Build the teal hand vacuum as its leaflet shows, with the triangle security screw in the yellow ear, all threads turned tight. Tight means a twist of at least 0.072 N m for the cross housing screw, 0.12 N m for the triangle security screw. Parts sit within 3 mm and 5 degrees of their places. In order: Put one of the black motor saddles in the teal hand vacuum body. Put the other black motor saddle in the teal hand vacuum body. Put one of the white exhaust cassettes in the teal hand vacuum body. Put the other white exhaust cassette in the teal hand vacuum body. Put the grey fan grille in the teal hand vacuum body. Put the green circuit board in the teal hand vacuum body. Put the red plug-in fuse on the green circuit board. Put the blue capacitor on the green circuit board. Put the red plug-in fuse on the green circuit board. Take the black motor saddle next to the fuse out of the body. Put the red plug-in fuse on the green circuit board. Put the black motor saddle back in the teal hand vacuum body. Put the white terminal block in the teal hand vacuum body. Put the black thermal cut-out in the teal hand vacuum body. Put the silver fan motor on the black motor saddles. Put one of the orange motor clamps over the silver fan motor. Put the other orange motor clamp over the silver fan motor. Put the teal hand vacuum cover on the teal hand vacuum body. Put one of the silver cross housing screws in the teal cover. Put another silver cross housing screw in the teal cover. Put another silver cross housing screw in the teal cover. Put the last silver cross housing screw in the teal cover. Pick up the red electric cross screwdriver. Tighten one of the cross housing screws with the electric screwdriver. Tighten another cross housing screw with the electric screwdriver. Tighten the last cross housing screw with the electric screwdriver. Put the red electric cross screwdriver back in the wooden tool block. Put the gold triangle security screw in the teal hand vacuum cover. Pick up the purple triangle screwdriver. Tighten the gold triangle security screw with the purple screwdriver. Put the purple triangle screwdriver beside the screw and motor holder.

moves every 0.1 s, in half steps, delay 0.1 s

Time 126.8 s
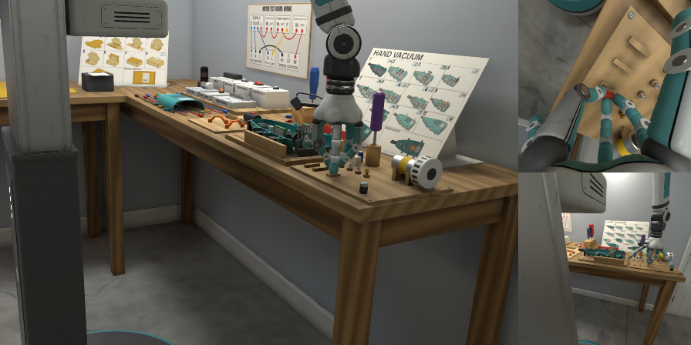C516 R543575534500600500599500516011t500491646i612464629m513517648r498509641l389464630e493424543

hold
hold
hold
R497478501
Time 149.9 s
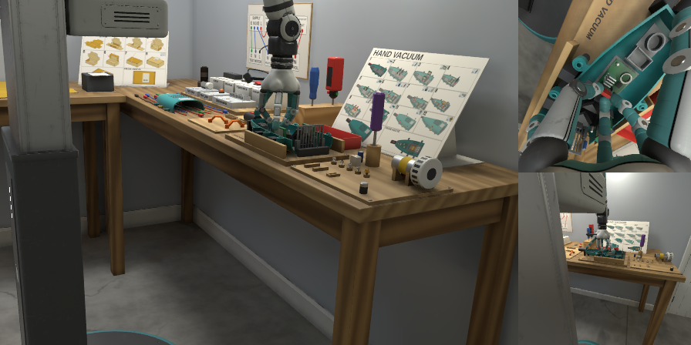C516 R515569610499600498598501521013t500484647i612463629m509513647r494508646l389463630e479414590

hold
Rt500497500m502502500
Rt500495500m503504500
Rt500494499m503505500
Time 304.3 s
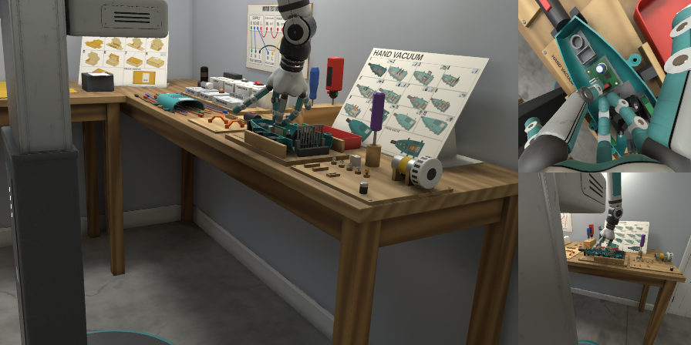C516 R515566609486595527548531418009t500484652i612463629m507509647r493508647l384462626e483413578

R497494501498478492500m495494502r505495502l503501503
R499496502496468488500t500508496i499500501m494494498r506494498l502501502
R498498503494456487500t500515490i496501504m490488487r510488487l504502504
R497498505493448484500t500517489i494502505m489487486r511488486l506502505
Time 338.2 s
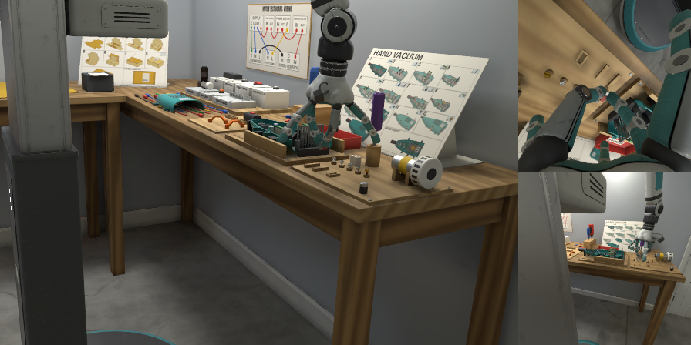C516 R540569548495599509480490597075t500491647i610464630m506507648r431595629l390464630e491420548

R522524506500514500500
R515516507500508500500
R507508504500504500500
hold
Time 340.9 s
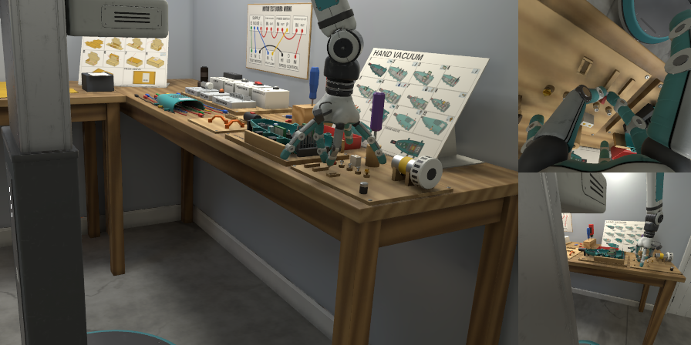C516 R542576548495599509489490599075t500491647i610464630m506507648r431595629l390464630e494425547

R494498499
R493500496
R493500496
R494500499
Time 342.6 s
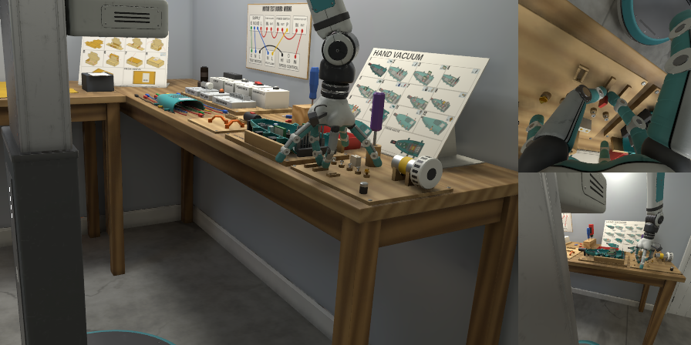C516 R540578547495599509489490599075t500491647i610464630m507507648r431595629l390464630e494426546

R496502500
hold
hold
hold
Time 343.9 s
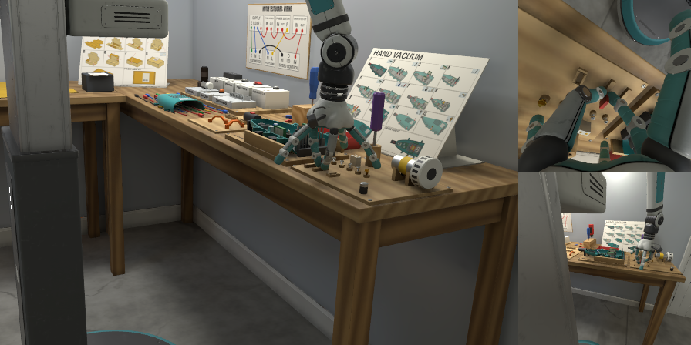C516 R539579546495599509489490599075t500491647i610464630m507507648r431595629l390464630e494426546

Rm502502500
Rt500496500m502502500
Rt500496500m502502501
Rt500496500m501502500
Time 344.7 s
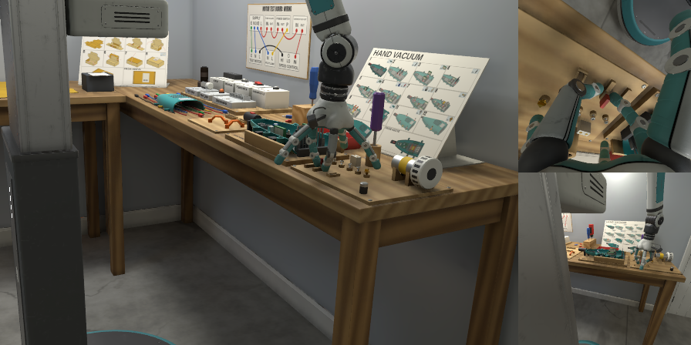C516 R539579546495599509489490599084t500483647i610464630m510512648r431595629l390464630e495426546

hold
Rt500496500i495501504m501503500r502497503
Ri494502505r504495505
Rt500496500m502503500
Rt500497500i494502504r504495505
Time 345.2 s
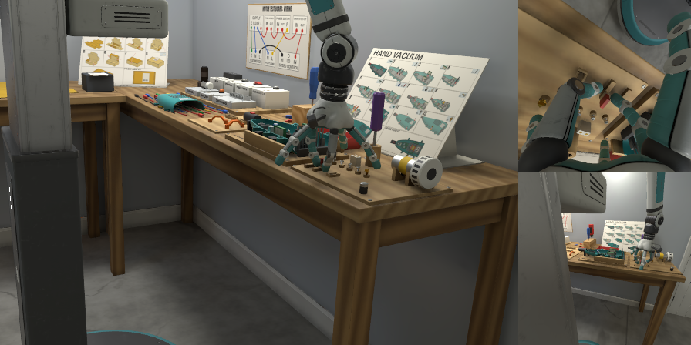C516 R539579546495599509489490599086t500480647i606465634m511515648r433592632l390464630e495426546

Ri494502504m502502500r504495504
Ri494502504m502502500r504495504
Ri494502504m502502500r504495504
Ri494502504r504495504
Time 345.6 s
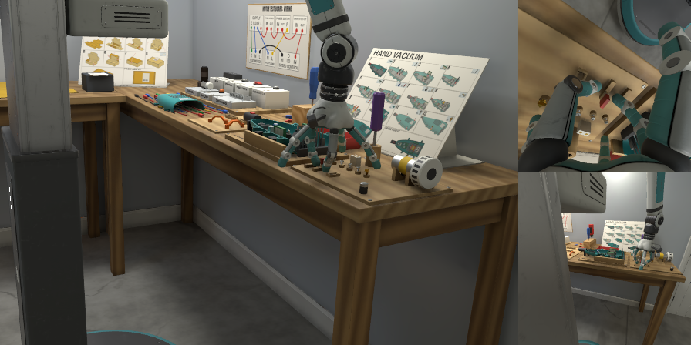C516 R539579546495599509489490599085t500478647i600468638m513518648r437587637l390464630e495426546

Ri494502504m500501499r504494504
Ri494502503m500500499r504494504
Ri493502503r504494504
Ri493502503r504494503
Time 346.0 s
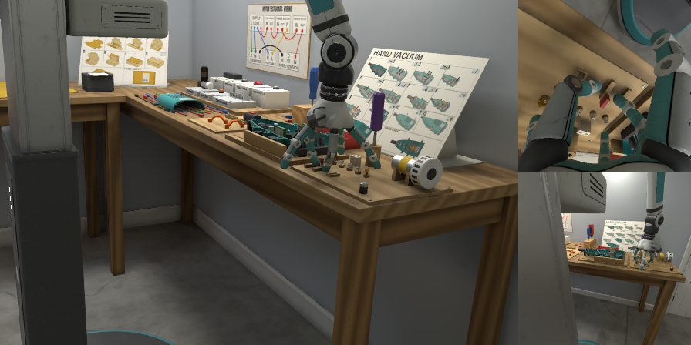C516 R539579546495599509489490599080t500478647i593470642m513518647r442580641l390464630e495426546

R497496501i493502503r504494503
R497478501i493502503r504494503
R500460500498504499500i493502503r504494503
R500462500496518500500i493502502r504494503
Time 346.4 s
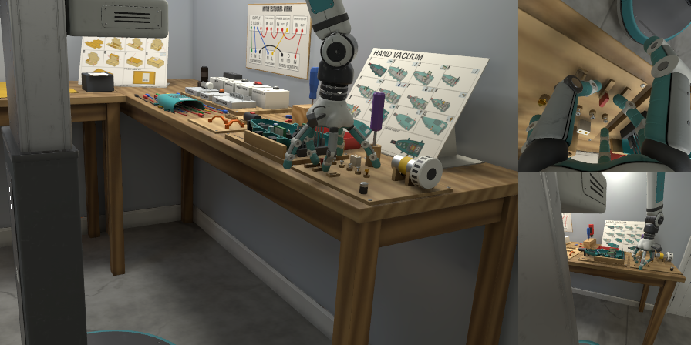C516 R539576546495599509490490599075t500478647i585472645m513518647r446574645l390464630e493423546

R497476501493536500500i494502502r504494503
R497486501489554498500i495502501r504494502
R499490502486564496500i496502501r504494502
R497492501487566494500i497501501r504494502
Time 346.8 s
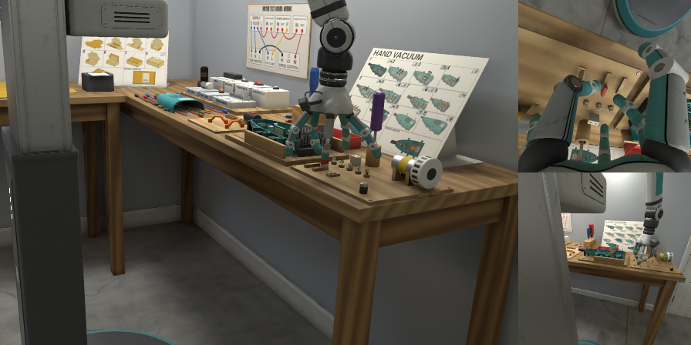C516 R539571546498600504521497598069t500478647i578474647m513518647r451567648l390464630e491419549

R497492501488566493500i497501501r505494502
R497492501490564494500i497501500r505494502
R499494502491562492500r505494502
R500494500490562489500r504494501
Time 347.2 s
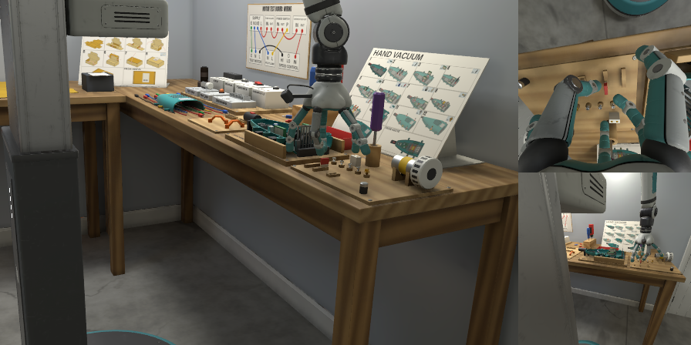C516 R539570546503600495564502577064t500478647i575476648m513518647r456560650l390464630e490417552

R497494501491560488500i498501500r504494501
R498494499493558489500i497501500r504494501
R500496500495554490500r504494501
R500498500495548490500i497501500r505494501
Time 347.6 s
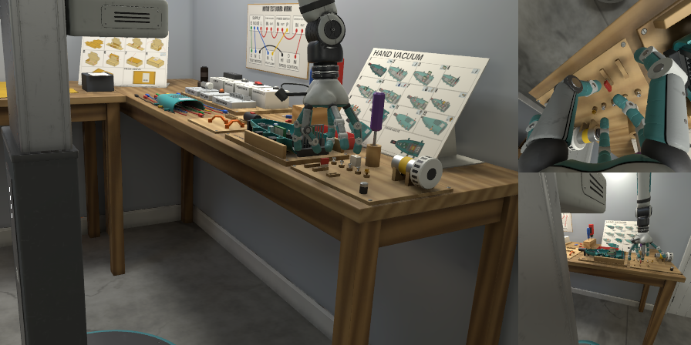C516 R540569546507599486591500542059t500478647i572477648m513518647r461554651l390464630e489416555

R498500499495540490500i497501500r505494501
R498504499496530491500r505494500
R497510501499516494500i497501500r504494500
R497514501501506498500r504494500
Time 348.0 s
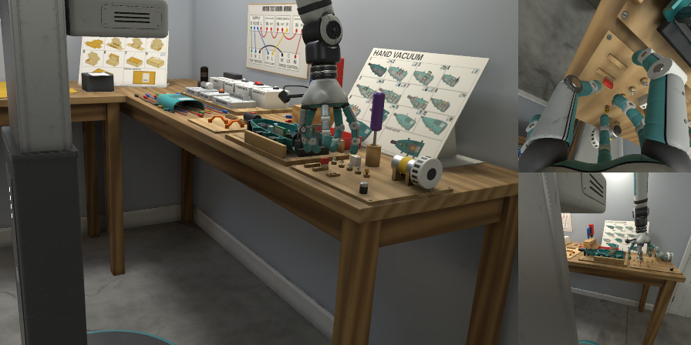C516 R540570546509598481598494517053t500478647i569478648m513518647r466547652l390464630e490417557

Ri498501500r504494500
Ri498501500r504494500
R498498499r504494500
Ri498500500r504494499
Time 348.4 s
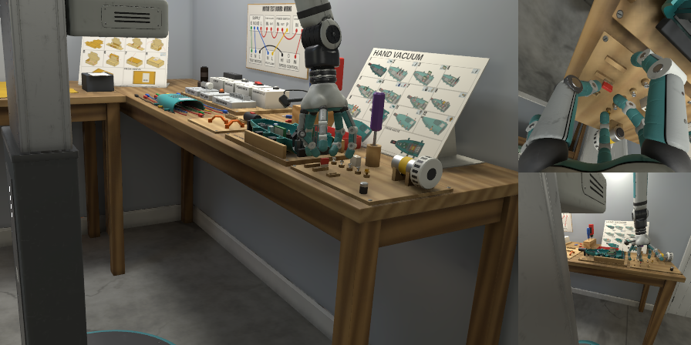C516 R540571546509598481599494515048t500478647i567479648m513518647r470541652l390464630e490418557

R498500499i498500499r505493499
R498506499500498500500
R498512499i498501499r504495499
R498514499500498500500i497501499
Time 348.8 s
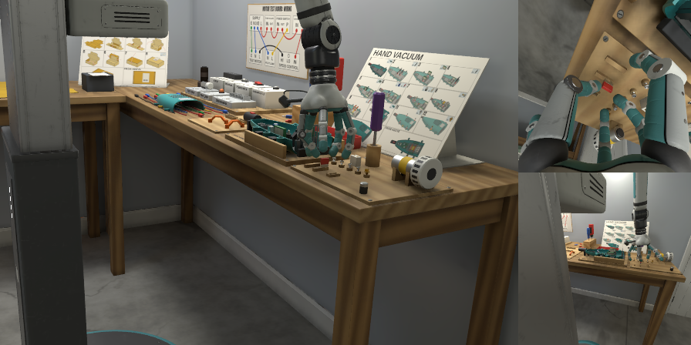C516 R540573546509598481599494516042t500478647i565479647m513518647r475534651l390464630e491419557

R498512499i498501500r502498499
R498508499r501498499
R500504500
R500502500r501499499
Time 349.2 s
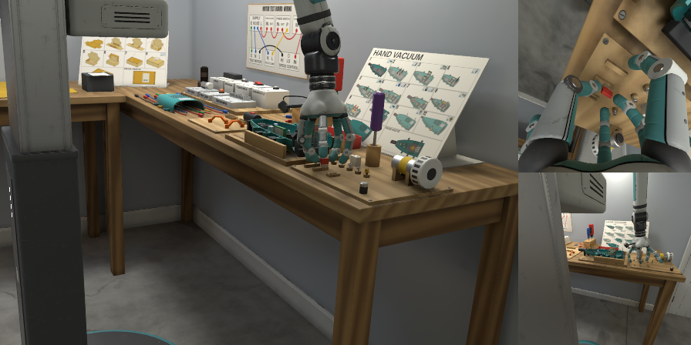C516 R540575546509598481598494517039t500478647i563480647m513518647r478531650l390464630e492421557

Rr501499499
R497500501r501499499
Rr501499499
Rr501498499
R498498499r501498499
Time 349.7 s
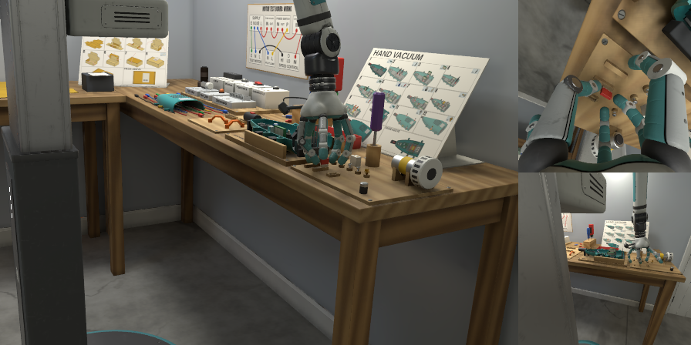C516 R540576546509598481598494517037t500478647i563480647m513518647r479528648l390464630e492421557

Rt500505500m498497500
Rr501499498
Rt500505500r501499499
Rm498497500r501499499
Rm498497500
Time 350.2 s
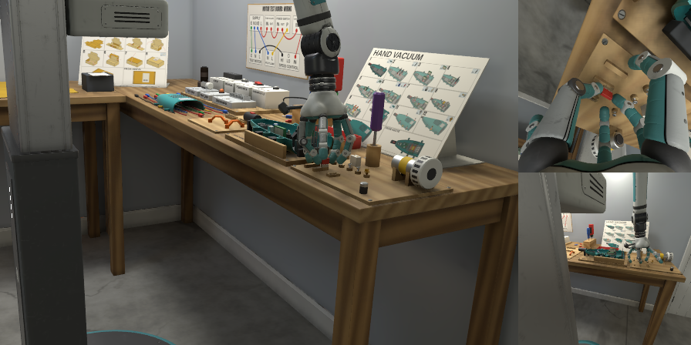C516 R540576546509598481598494517031t500483647i563480647m512516647r480527647l390464630e492421557

Rt500501500
Rt500502500m497496499
Rt500503499m497496498
Rt500504499m496495498
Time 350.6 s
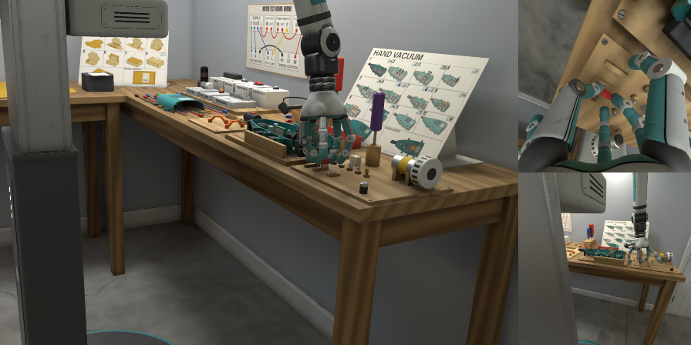C516 R540576546509598482598494517029t500483647i563480647m510514648r481527647l390464630e492421557

Rt500505498m496494497
Rm497494497
Rt500504497m499494497
hold
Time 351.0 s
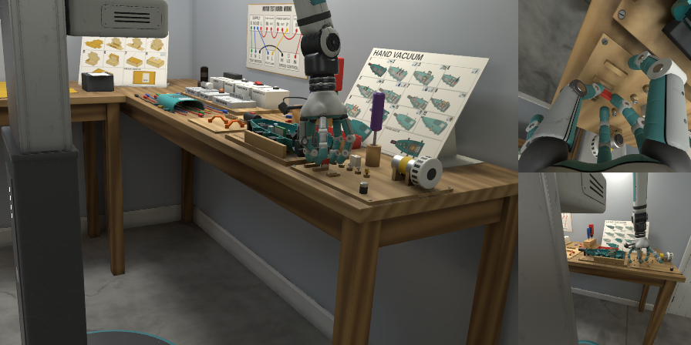C516 R540576546509598481598494517028t500484647i563480647m509515648r481527647l390464630e492421557

R498494499
R498476499
R497456501
R495440509502498501500
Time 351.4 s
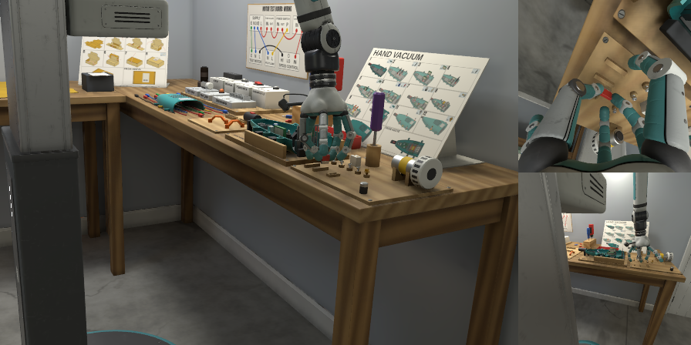C516 R540571546509598482598494517029t500484646i563480647m510514647r481527647l390464630e490417557

R488432519503498502500
R485428535505498503500
R477434552507498504500
R470448568509496505500
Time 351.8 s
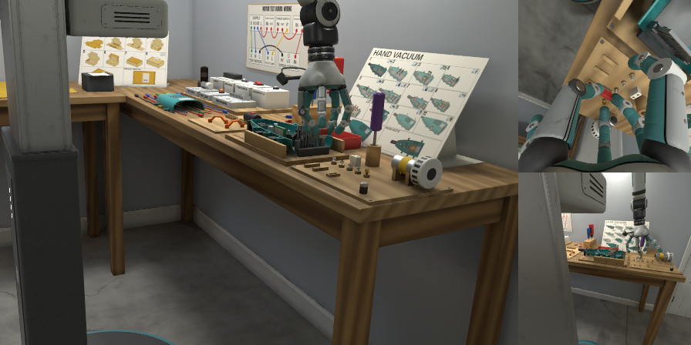C516 R537556554508599485598495518029t500484646i563480647m510514647r481527647l390464630e481406559

R466464578509496505500
R466478582509496505500
R466488585509498505500
R465498584510498506500
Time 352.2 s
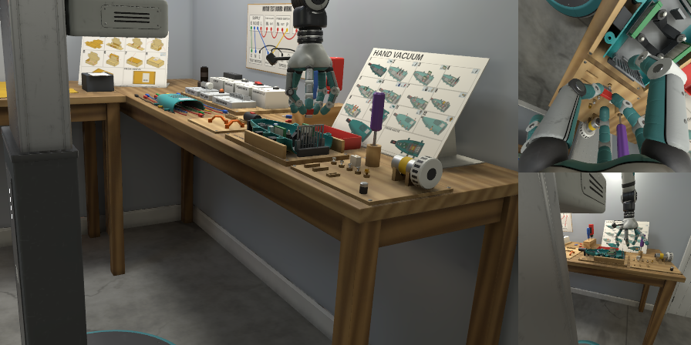C516 R529551572504600491598497520029t500484646i563480647m510514647r481527647l390464630e475401567

R465504584511496505500
R465510584510496504500
R466516582510496504500
R467522581510496504500
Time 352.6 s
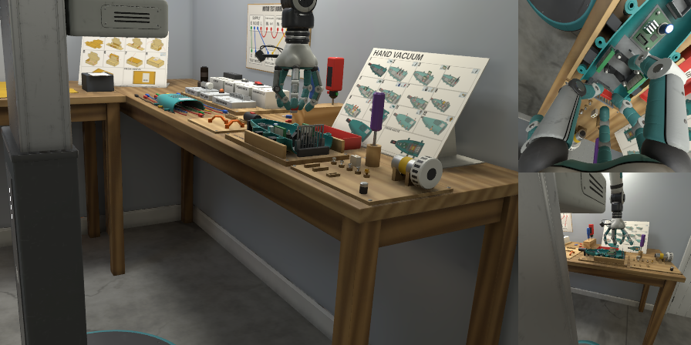C516 R522553591502600498597499523029t500484646i563480647m510514647r481527647l390464630e473402575

R468526574509498505500
R473528563507498504500
R478530550506498501500
R482532536506498501500
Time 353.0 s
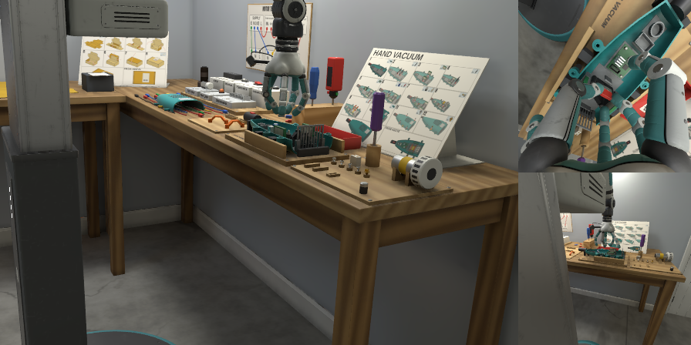C516 R516560606499600502597500525029t500484646i563480647m510514647r481527647l390464630e475406583

R489532521
R495526509
R498520499
R499508497
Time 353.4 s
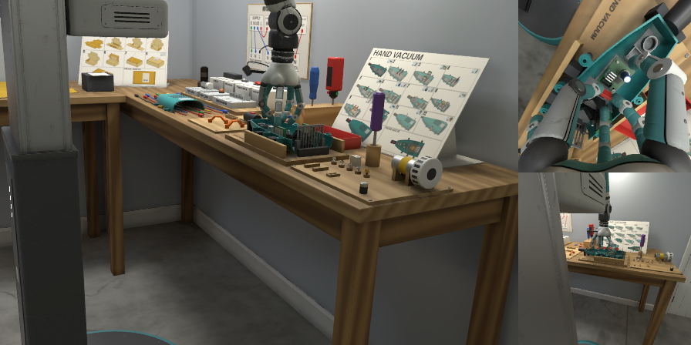C516 R515566609498600504597501525029t500484646i563480647m510514647r481527647l390464630e477411587

hold
hold
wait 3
R500498496
hold
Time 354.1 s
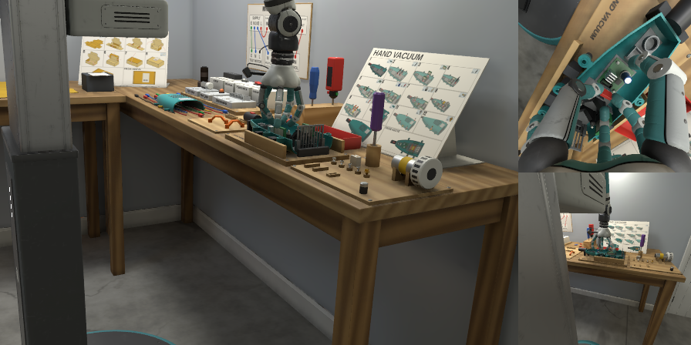C516 R515566609498600504597501525029t500484646i563480647m510514647r481527647l390464630e477411586

hold
hold
Rt500500501i506498500m499498499r502497501
Ri508497499m498497498
hold
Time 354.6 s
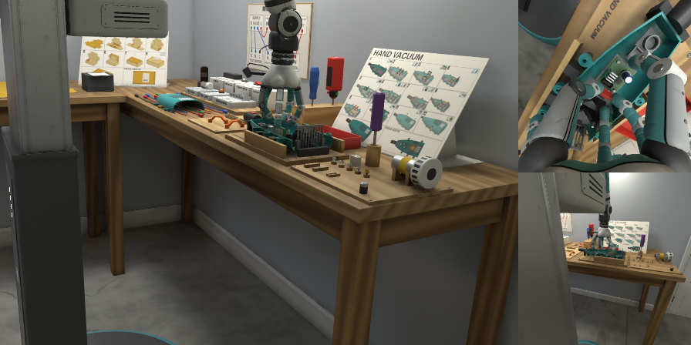C516 R515566609498600504597500525028t500482648i566478647m510514647r482525648l390464630e478411586

Rt500502500i508497499r502497501
Rt500504498i508498498m498496497r502497500
Rt500505497i508498498
Rt500506496i508498498m498495498r502497501
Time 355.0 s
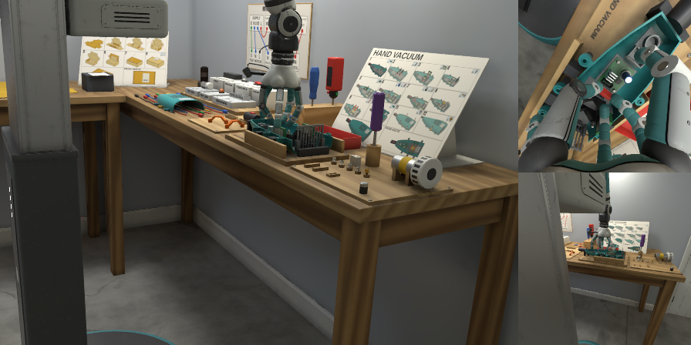C516 R515566609498600504597501525025t500483647i575476645m509514646r484522648l390464630e478411586

Rt500506495i508497498r502497500
Ri508497498m499495499r502497500
hold
hold
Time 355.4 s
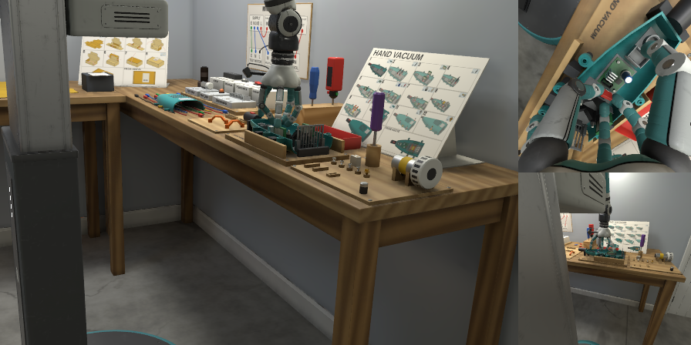C516 R515566609498600504597501525023t500485645i584473643m511515648r486519648l390464630e478411586

R501500498
R501502498
R499502497
R499502497
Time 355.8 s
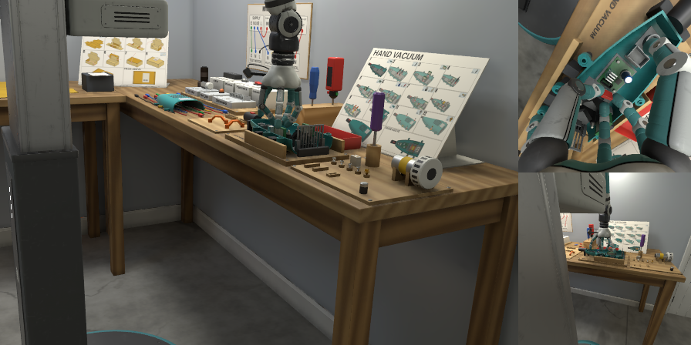C516 R515567609498600504597501525022t500485644i585472643m511515648r486519648l390464630e478411587

R498502499
R498502499
hold
R499500497
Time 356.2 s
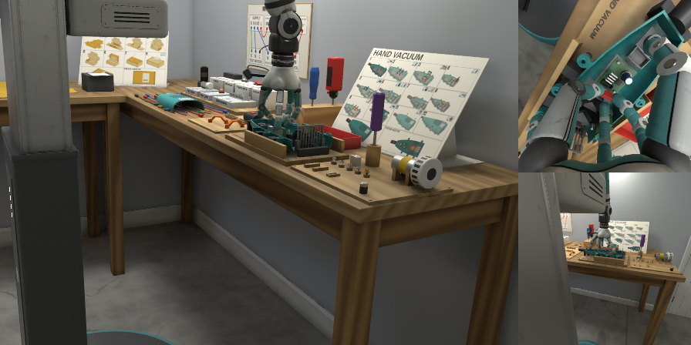C516 R515567609498600504597501525022t500485644i585472643m511515648r486519648l390464630e478412587

hold
R499500497
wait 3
Rt500499502i497501502m497496498r500500499
Rt500501502m497495497
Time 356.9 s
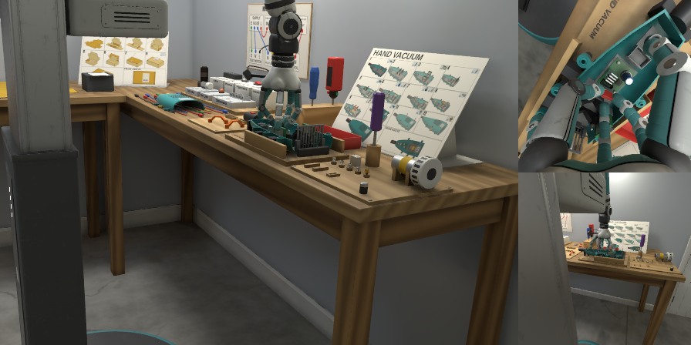C516 R515568609498600504597500525022t500485645i585472643m511515648r486519648l390464630e478412587

Rt500503501m496494497
Rt500503501i497501502m496494497r501499499
Ri497501502m496494496
Rt500503498
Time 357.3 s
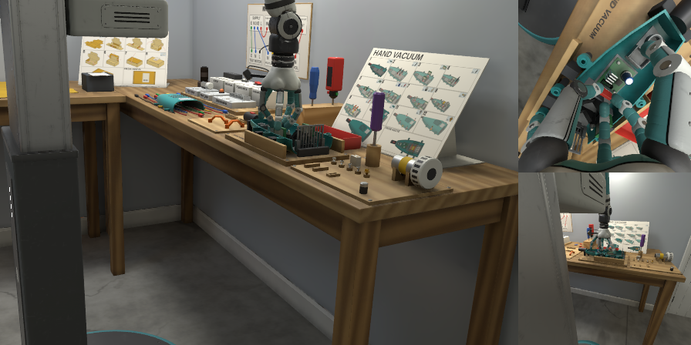C516 R515568609498600504597501525022t500483649i581474645m509514647r487518647l390464630e478412587

hold
hold
hold
hold
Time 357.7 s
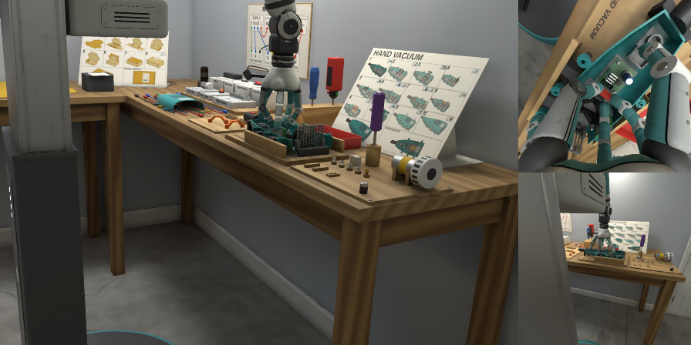C516 R515568609498600504597501525021t500483648i580474646m508514646r487518647l390464630e478412587

R499500497499498502500
R501502498500496504500
R501504498499496506500
R501504498499496506500
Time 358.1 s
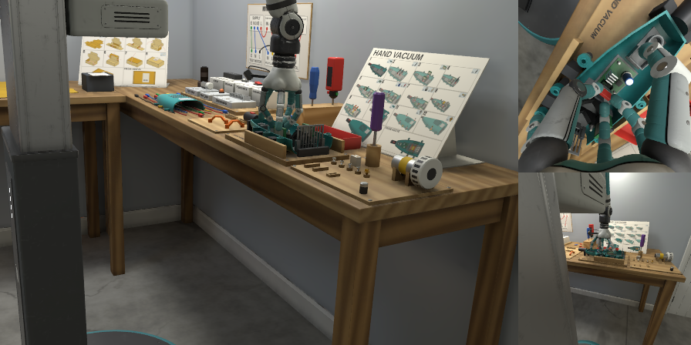C516 R515568609496600503596503527021t500483648i580474646m508514646r487518647l390464630e479413587

R500502500499496506500
R500502500498496503500
R501500498499498502500
hold
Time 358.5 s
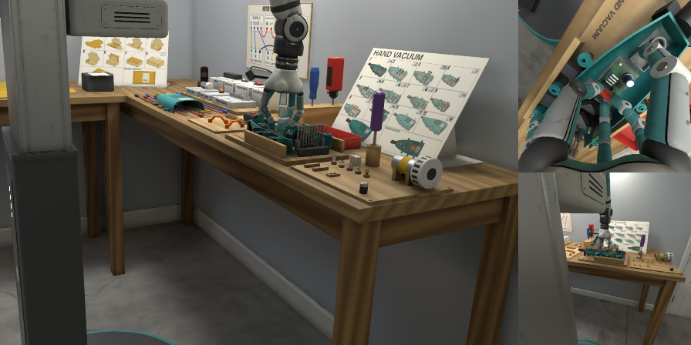C516 R515569609492600502595507530021t500483648i580474646m508514646r487518647l390464630e480415588

hold
hold
Rt500502498i500500501m502499501r502497500
Rt500503497m503498501
Rt500504496m504497501
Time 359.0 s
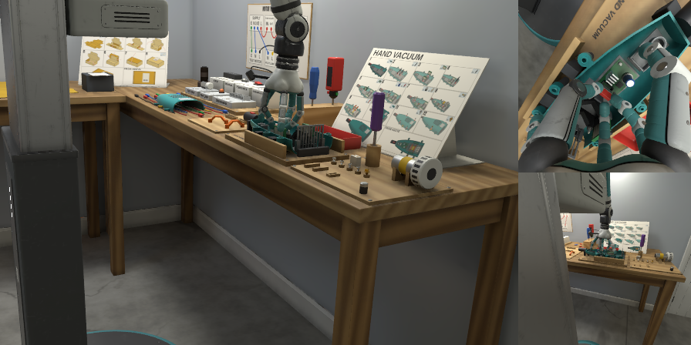C516 R515569609492600502595507529021t500483647i580474646m509514647r488517647l390464630e480415587

Ri502499500m502495499r502497500
Rt500504498m499494497r502497500
Rt500503500m496495497r502497500
hold
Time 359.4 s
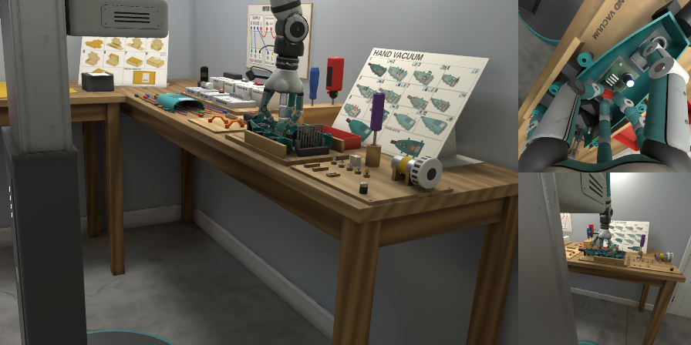C516 R515569609492600502595507529019t500484645i582473647m513514648r490514647l390464630e480415587

hold
hold
hold
R498498496501506498500
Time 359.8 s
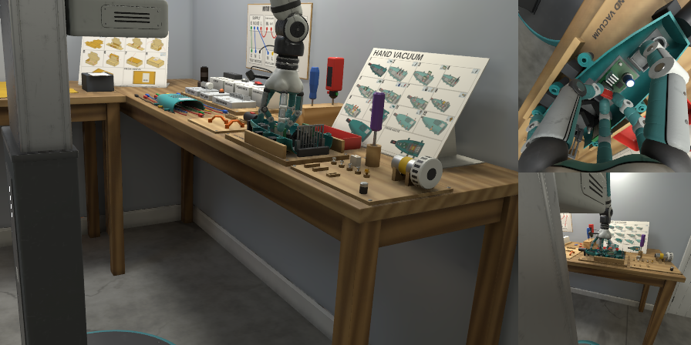C516 R515569609492600502595507529017t500484646i582473647m512514648r491512647l390464630e480415587

R498498496502514497500
R498500496503518495500
R499500494504518493500
R497498493504516493500
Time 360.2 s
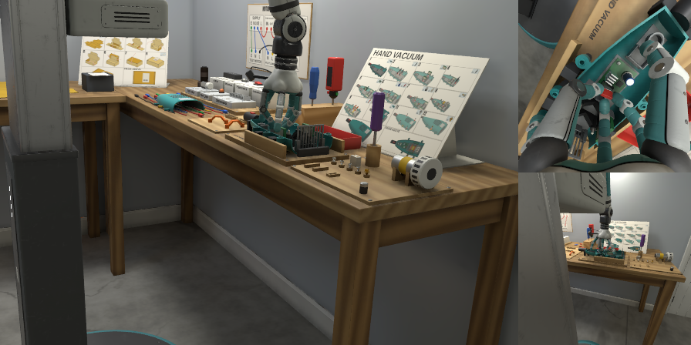C516 R515569609496600504598504520017t500484646i582473647m512514648r491512647l390464630e480414587

R498498496503514495500
R499500497502510497500
R498500496501506498500
hold
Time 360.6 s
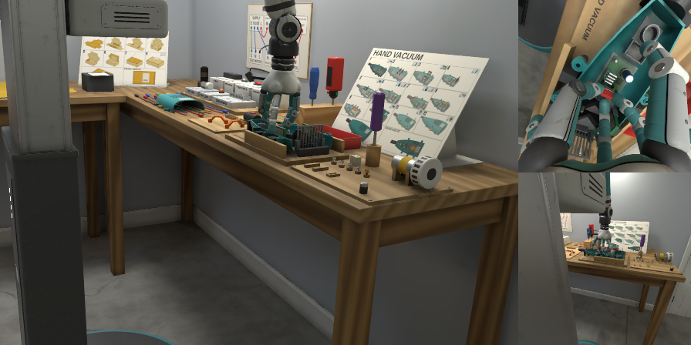C516 R515569608499600506599500510017t500484646i582473647m512514648r491512647l390464630e480413586

hold
hold
R500500500
hold
R498502499
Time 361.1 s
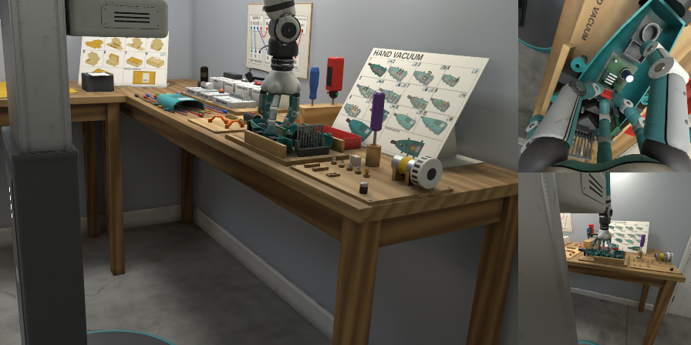C516 R515570608499600506600500510017t500484646i582473647m512514648r491512647l390464630e480413586

hold
R499502497
hold
R499500497
